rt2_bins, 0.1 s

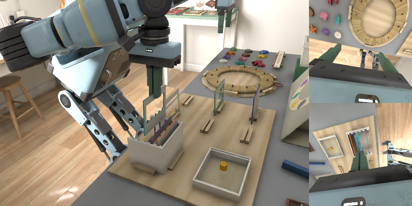R 485 -414 200, 0 -7 -100, -100 -1 0, 2. L 469 249 211, 0 0 -100, 0 -100 0, 110. Base. Camera 764 -897 474, -44 76 -48, 88 48 -5

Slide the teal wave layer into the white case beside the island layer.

0 129 128 125 128 128 128 254 128 128 128 128 128 128 0 128 128 128
